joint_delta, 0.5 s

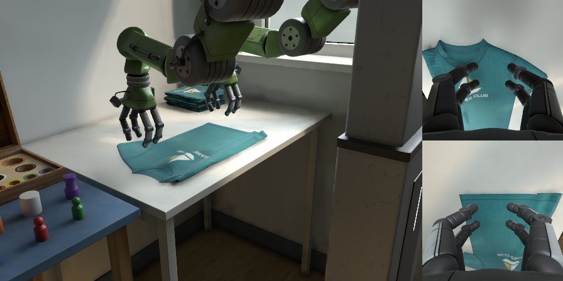R joints 11 -3 36 61 144 113 -48, 509 -277 80, 5 1 -100, -100 0 -5, 51, tips 18 -33 147, 18 33 147, -18 33 147, -18 -33 147. L joints -15 2 29 65 141 115 -23, 509 84 83, 5 0 -100, 100 0 5, 51, tips 19 33 146, 18 -34 146, -18 -34 146, -18 33 146. Torso joints 824. Base. Camera -290 725 455, 61 -71 -36, -77 -64 -3

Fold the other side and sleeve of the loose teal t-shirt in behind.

R490603448409506476522499t500500500i500500500m500500500r500500500 L510598451405517470506499t500500500i500500500m500500500r500500500 B500500500
